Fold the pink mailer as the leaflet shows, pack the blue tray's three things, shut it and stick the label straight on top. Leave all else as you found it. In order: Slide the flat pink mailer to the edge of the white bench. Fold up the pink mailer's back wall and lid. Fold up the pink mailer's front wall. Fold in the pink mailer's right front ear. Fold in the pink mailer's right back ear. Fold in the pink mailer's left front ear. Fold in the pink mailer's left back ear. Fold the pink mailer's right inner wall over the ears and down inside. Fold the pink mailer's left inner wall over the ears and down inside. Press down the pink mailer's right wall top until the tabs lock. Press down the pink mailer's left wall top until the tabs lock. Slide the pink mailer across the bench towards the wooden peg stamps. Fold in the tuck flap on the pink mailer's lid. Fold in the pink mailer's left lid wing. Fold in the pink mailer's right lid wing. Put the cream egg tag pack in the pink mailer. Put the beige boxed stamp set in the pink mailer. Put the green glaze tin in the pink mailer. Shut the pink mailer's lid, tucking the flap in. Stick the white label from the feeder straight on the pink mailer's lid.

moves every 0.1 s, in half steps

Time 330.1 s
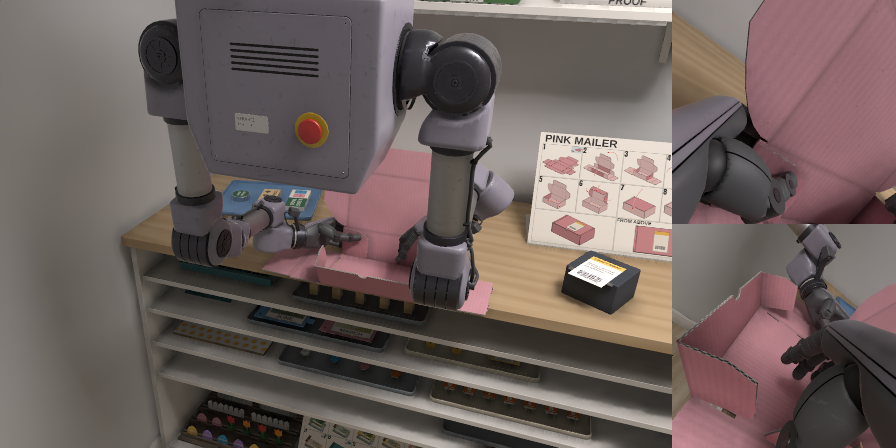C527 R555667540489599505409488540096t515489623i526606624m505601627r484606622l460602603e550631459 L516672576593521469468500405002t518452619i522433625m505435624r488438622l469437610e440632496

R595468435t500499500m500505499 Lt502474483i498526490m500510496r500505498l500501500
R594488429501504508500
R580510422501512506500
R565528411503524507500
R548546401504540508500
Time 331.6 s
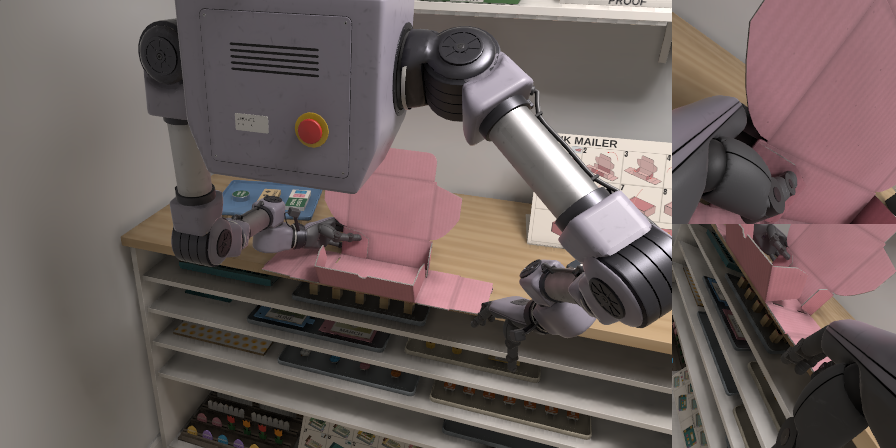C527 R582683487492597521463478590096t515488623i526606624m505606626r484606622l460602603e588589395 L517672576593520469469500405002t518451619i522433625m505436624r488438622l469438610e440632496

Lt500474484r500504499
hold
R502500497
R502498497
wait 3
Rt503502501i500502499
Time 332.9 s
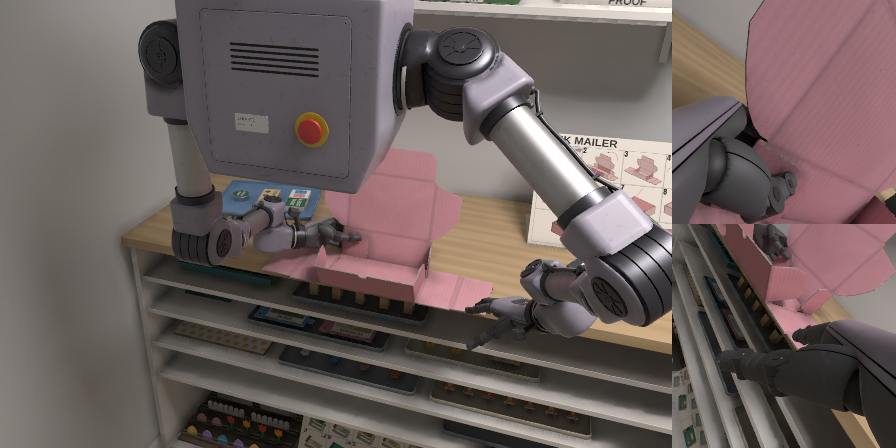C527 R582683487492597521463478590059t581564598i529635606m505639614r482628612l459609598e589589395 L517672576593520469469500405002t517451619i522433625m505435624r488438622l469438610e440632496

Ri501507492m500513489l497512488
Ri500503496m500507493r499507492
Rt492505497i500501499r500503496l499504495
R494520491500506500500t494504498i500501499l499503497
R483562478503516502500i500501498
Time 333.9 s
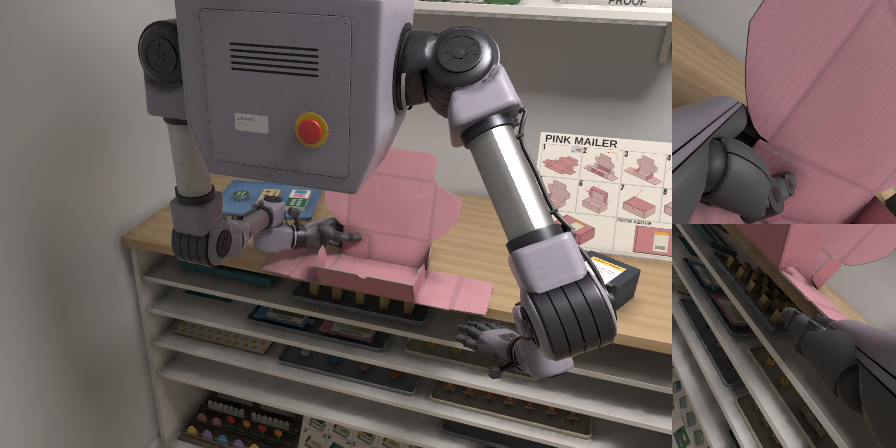C527 R579702490493596527476472593029t556604574i530643597m505653602r480644598l456623585e571606400 L517672576593520469469500405002t517451619i522433625m505435624r488438622l469438610e440632496

R513444541494498498500l500500499
R508422513494490498500
R514434512500480500500
R520450524504470501500m500501499l500501499
R521462532508464503500
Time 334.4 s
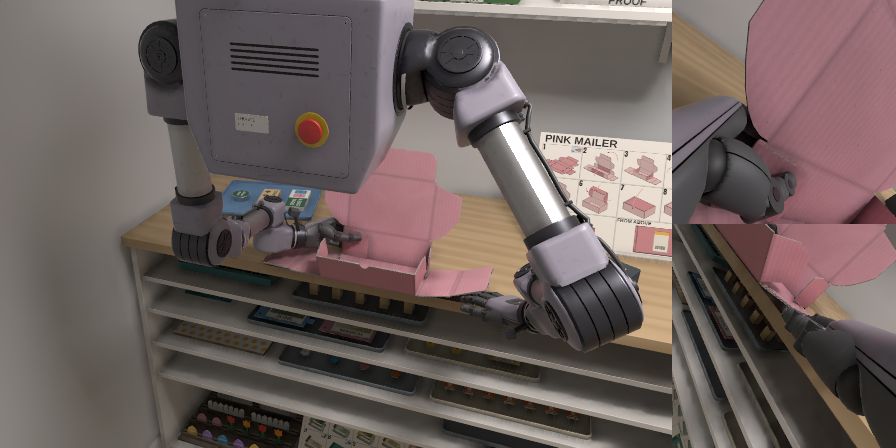C527 R583688498490597524464474590029t556604574i530643597m505653603r480644598l456621587e581602401 L517672576593520469469500405002t517451619i522433625m505435624r488438622l469438610e440632496

R519464535508460506500l500502498
R516462540508462506500l500502498
R508462540507464505500m500501498
R504464540504464505500
R501468540504464505500m500502497
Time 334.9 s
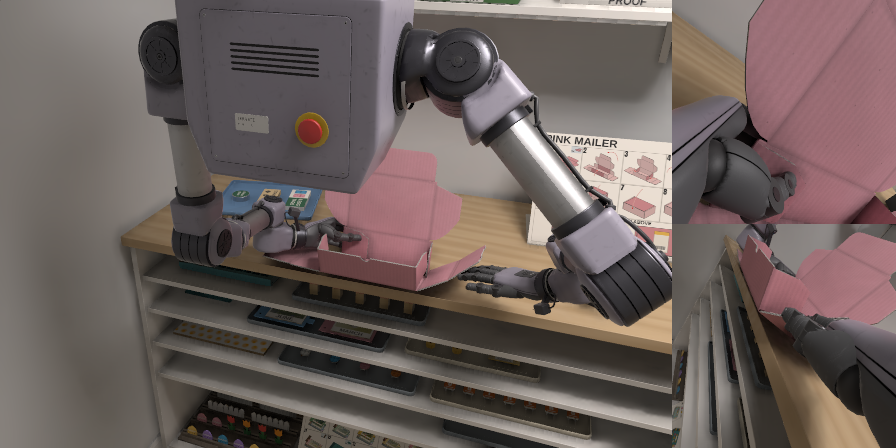C527 R586678508478595524438467571029t556604574i530643597m505652603r480644598l456623585e595601413 L517672576593520469469500405002t517451619i522433625m505435624r488438622l469438610e440632496

R500470542502464504500m500502498
R496472541502462504500m500503497 Lt498475484
R492472543500460503500
R492478536502466501500
R493490520500482500500
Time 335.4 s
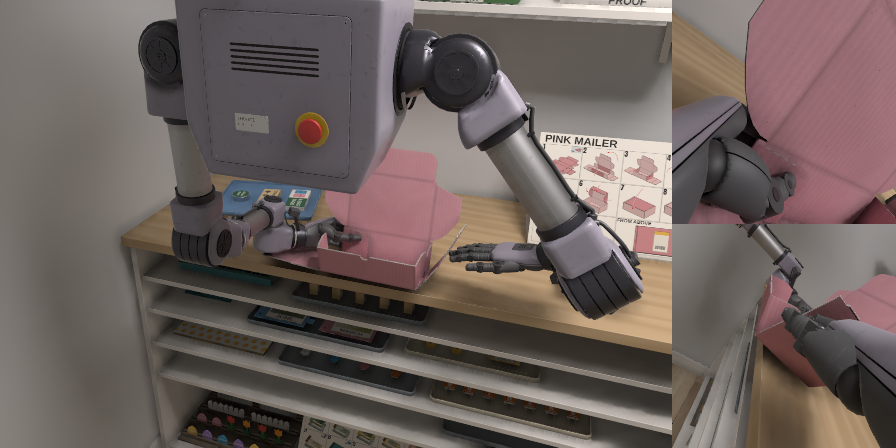C527 R585671519469593518419464546029t556604574i530643597m505653602r480644598l456623585e594611430 L517672576593520469469500405002t517451619i522433625m505435624r488438622l469438610e440632496

Rm500503497
hold
R500500497
Rm500500499
Rt507495503i500497504m500499501
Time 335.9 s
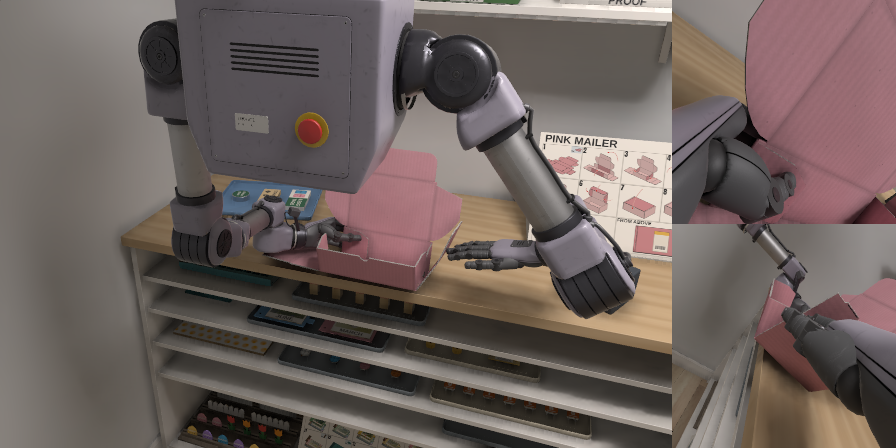C527 R584671520469594517418465544030t556604574i530643597m505654601r480644598l456623585e594612431 L517672576593520469469500405002t517451619i522433625m505435624r488438622l469438610e440632496

Rt521473516i498487513m500490509r500497504
Rt518444535i497475521m500478516r502485513l501495505
Rt490418545i496468522m500461520r503475519l503488512
Rt444409534r503470518l503486513
Rt443435517i498485508m500481507l503487510
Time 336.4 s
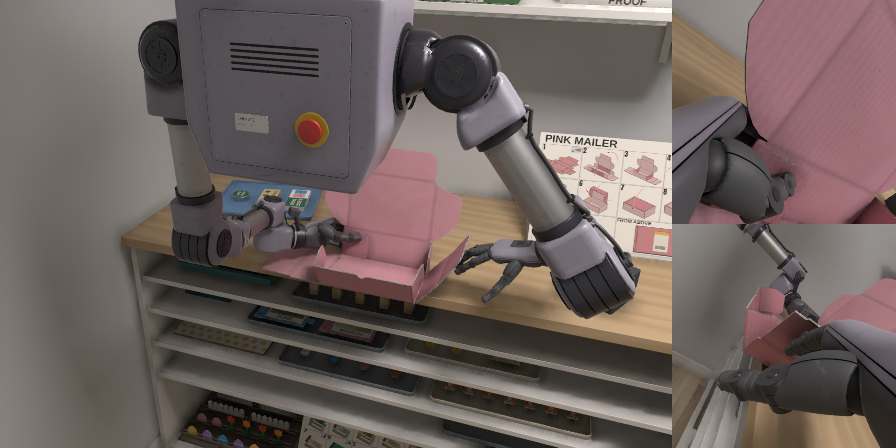C527 R584671520469594517418465544076t556523622i527611622m505617623r483620616l459610598e594612431 L517672576593520469469500405002t517451619i522433625m505435624r488438622l469438610e440632496

Rt462464501i499494502m500487502r501486505l502492505
Rt485487497m500490501
Rm500492500
Rm500496500
Rm500499500
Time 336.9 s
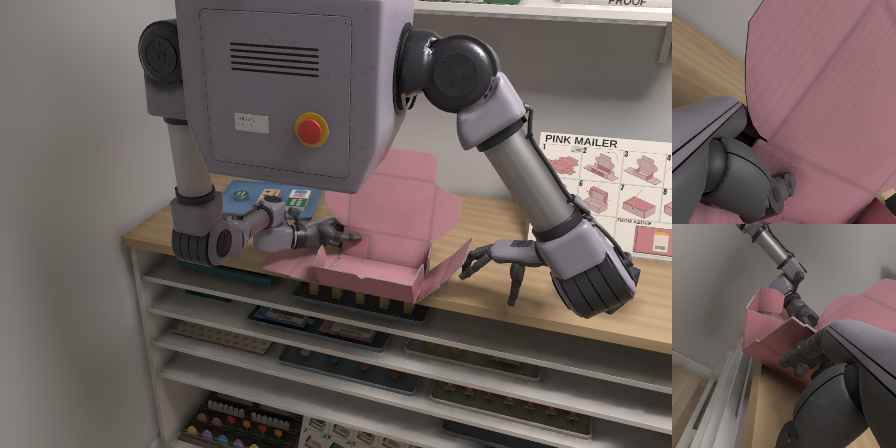C527 R584671520469593517418464545096t516488623i525601626m505602625r484607621l461599605e594612431 L517672576593520469469500405002t517451619i522433625m505435624r488438622l469438610e440632496

hold
Rm500502500
R499496502501498506500m500503500 L499514492500502500500
R494486513507492517500m500503500 L496514488506502499500
R485476524512488528500m500503500 L496514485512502496500
R470474528514488532500 L494516484515500496500
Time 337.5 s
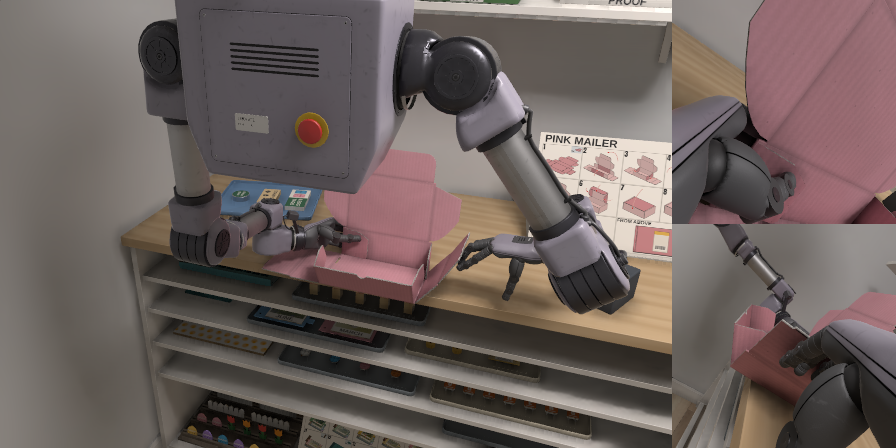C527 R582667523455587520421451537096t516488623i525601626m505604626r484606621l461599605e594613436 L516672575593520470468507405002t517451619i522433625m505435624r488438622l469438610e439632497

R456474530514492532500m500503499 L496516485514500498500
R443478528512494528500
R432478530511496525500m500503499 L499514492502502501500
R416482531509498521500
R419486528504502518500
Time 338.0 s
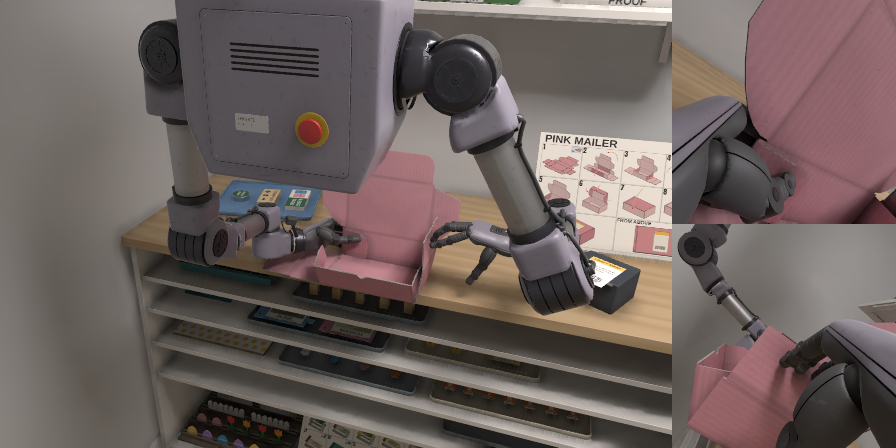C527 R564661532436572526433431528096t516488623i525601626m505606625r484606621l461599605e586620443 L516672574594519471469512406002t517451619i522433625m505435624r488438622l469438610e438632497

R440492516499508512500 Lt498476485r500503499
R468498504493514507500m500502500
R480502493487520505500
R483504490481526506500m500503500
R485504487478532507500 L499514492
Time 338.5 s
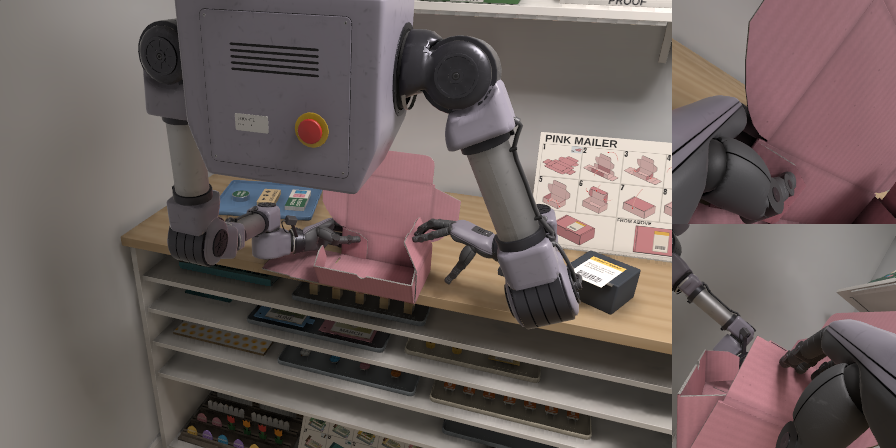C527 R556661533436571530444431546096t516488623i525601626m505607625r484606621l461599605e579622437 L516672574594519471469512406002t517451619i522433625m505435624r488438622l469438610e438632497

R485504487479534505500
R483504483481534506500m500501500
R481504482483534507500m500499500
R479506481487532508500i501505498
R477508477493532510500i501506498m500498500
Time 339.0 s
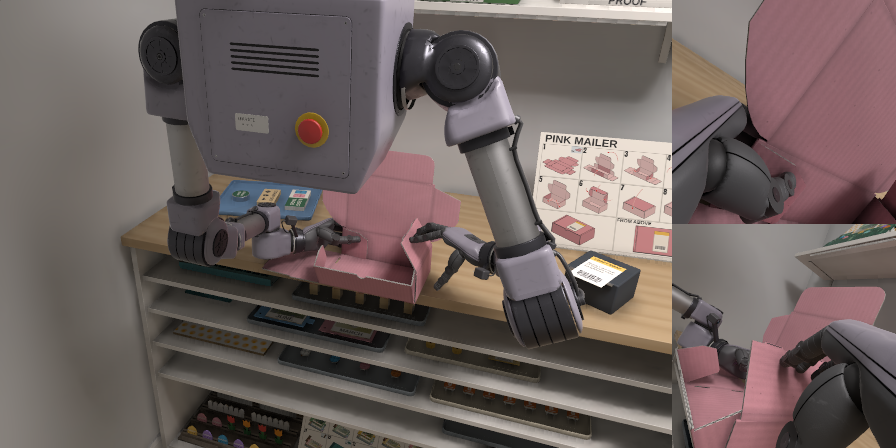C527 R552661529441572538466436569096t516488623i526602625m505608625r484606621l461599605e574620422 L516672574594519471469512406002t517451619i522433625m505435624r488438622l469438610e438632497

R473510469500532514500
R473512469503534520500i501506498
R475510477505534521500
R476510485505534521500
R479506495503534520500i500499500
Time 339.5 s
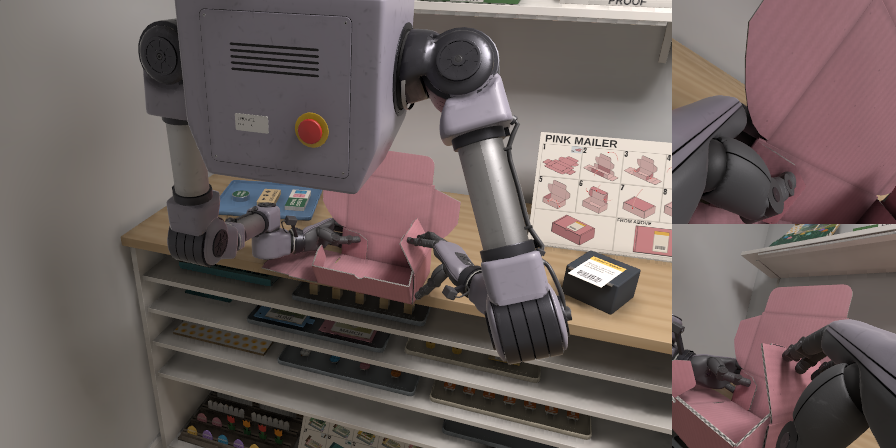C527 R546663525444560557499431572096t516488623i526609623m505607625r484606621l461599605e564616410 L516672574594519471468512406002t517451619i522433625m505435624r488438622l469438610e438632497

R480506503502534521500
R486504512497530518500i500498500
R492502521491524513500i500498501
R501498537483516507500
R510494549478508504500i500497501
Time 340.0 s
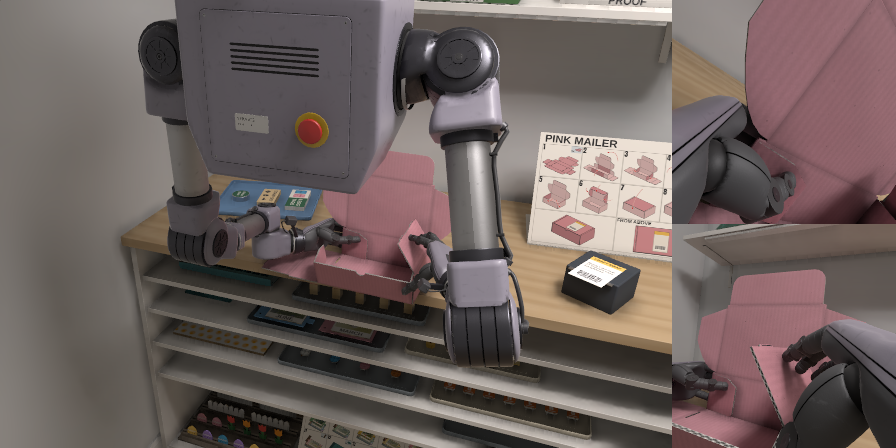C527 R544663531450558564523438575096t515486622i526608624m505607625r484606621l461600604e550618409 L516672574594519471469512406002t517451619i522433625m505435624r488438622l469438610e438632497

R513492554475504497500i500497501
R507496542474500489500t499503501i500497501
R498502530473492483500t499505502
R491504520476482483500t499507502
R487504515480474483500
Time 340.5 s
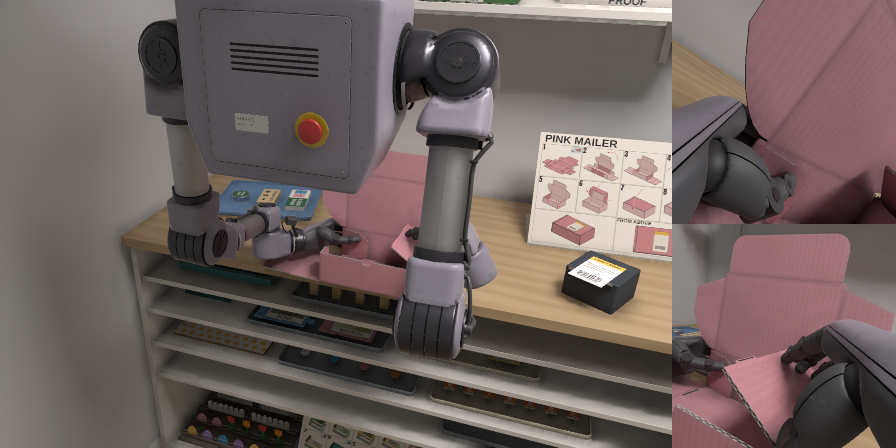C527 R545663538453575547512453587096t515484622i526605624m505607625r484606621l461600604e535624421 L516672574594519471469512406002t517451619i522433625m505435624r488438622l469438610e438632497

R484506513483468486500t500508502
R485508511482466487500t499507503
R485512511478466489500t499508503i500501500m500498501
R485514511474470492500m500497501r500499501
R486516512469472495500t499508503m500499501 Lt497476485m500511496r500503500
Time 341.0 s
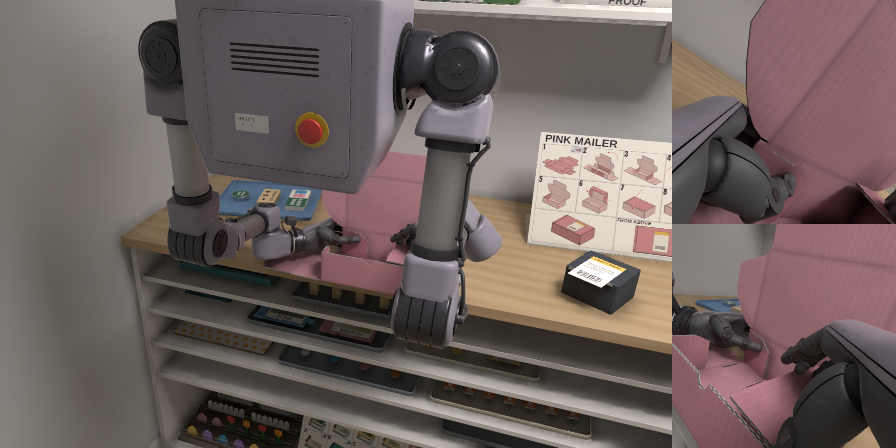C527 R541666540451585520484469594096t515486623i526606624m505606625r484609621l461600604e535629434 L516672574594519471469512406002t516451619i522433625m505435624r488438622l469438610e438632497

R490516510471478496500
Rr500496501
R497508500491494499500t499508502r500496501 Lt505474483i498525491r501507497
Rm500500499 Lr500506498
hold
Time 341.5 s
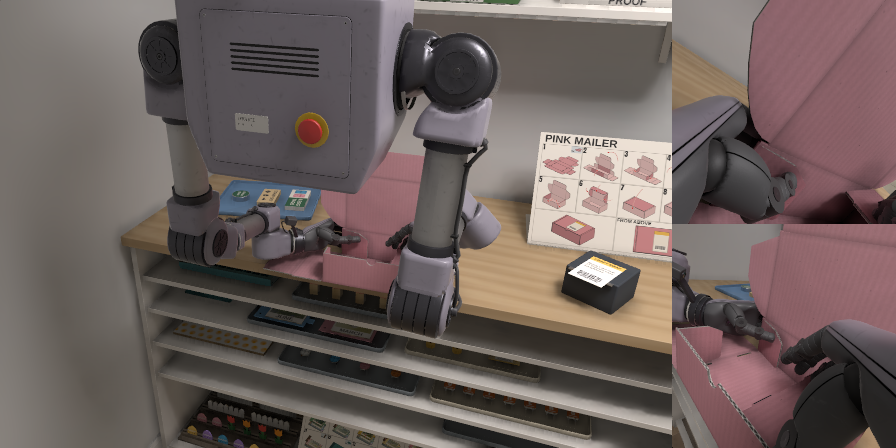C527 R540667540451587508477478595096t516490623i526605624m505606625r484606622l460602603e535630442 L516672574594520471469513406002t517452619i522433625m505435624r488438622l469438610e438632497

Lr501507497
Rt498504501
hold
Rt498503501
R501506496496496499500
R502514477498478496500t498504501r500499501
R506522460501460491500 Lt502474483
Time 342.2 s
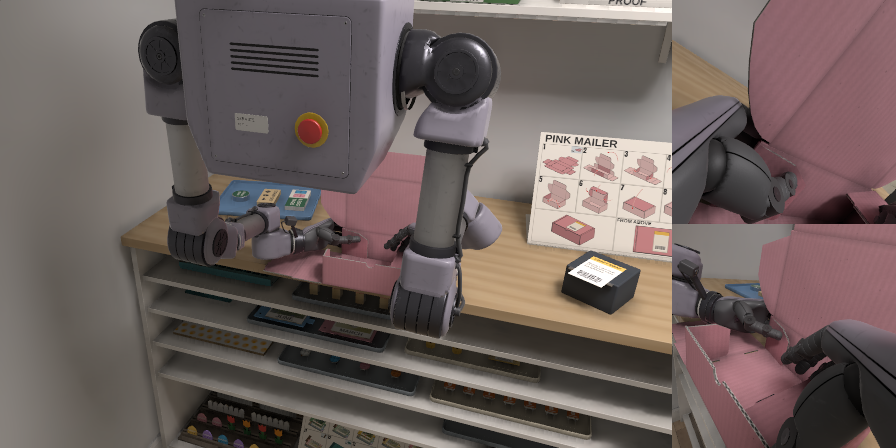C527 R540668538452588504468478592096t515491624i526605624m505606625r484606622l460603603e536630442 L516672574594519471469513406002t518452619i522433625m505435624r488438622l469438610e438632497

R512522459502450487500
R516518470500448483500t500499499i500499500m500499500r500498500l500498501
R533514491506458475500t501496499 L499514492
R548510512512470469500t501498500i500498501m500497501r500495500l501497502
R542508517516478474500r500495500
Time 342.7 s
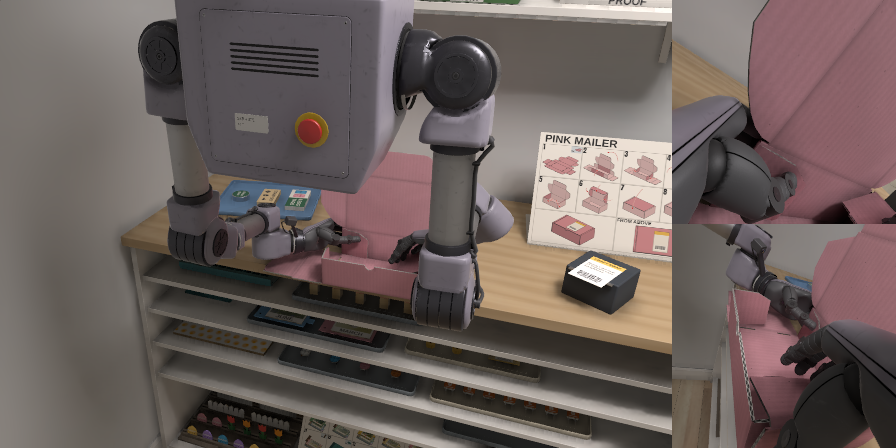C527 R547672536471596497434482573096t514490624i526604625m505604625r484604622l461599605e545631447 L516672574594519471469513406002t517452619i522433625m505435624r488438622l469438610e438632497

R526506516514482483500t501504501i500496501m500498500r500499500l500499501
R513506509511482491500t501501501i500498501m500501500
R507504507507482493500t500508502i500495501m500497500r500499500 Lt501474483i498525490r501505498
R505504506506482495500i500495501r500499500l500499501
R503504502505482496500
